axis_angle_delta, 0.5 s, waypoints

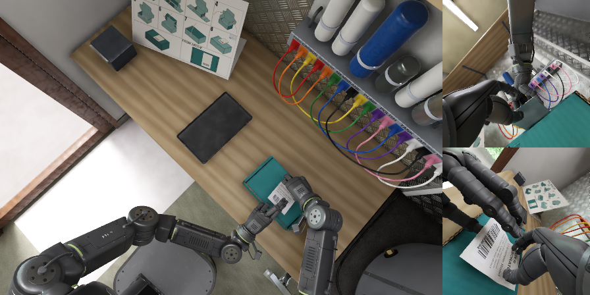R 658 -135 86, 16 -1 -99, 31 95 4, 36, tips 13 15 104, 20 63 105, 5 64 105, -8 34 56, -18 33 50. L 580 -128 104, 92 -5 -38, -38 2 -93, 39, tips 12 -36 104, 24 -87 105, 13 -87 105, -9 -36 47, -18 -35 43. Base. Camera 449 -6 1059, 17 14 -98, 64 -77 0

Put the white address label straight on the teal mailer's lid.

right position: 0.0 0.0 -0.4; rotation: 0.71 -0.70 0.04 0.6; gripper: 3.6; thumb: 0.1 0.1 0.0; index: 0.0 -0.1 0.0; middle: 0.0 0.0 0.0; ring: 0.0 0.0 0.0; little: 0.0 0.0 0.0
left position: -2.4 0.3 0.0; rotation: -0.41 -0.46 -0.79 0.6; gripper: 3.8; thumb: -0.1 -0.1 -0.1; index: 0.0 0.0 0.0; middle: 0.0 -0.2 0.0; ring: 0.0 0.0 0.0; little: 0.0 0.0 0.0
base: 0.0 0.0 0.0
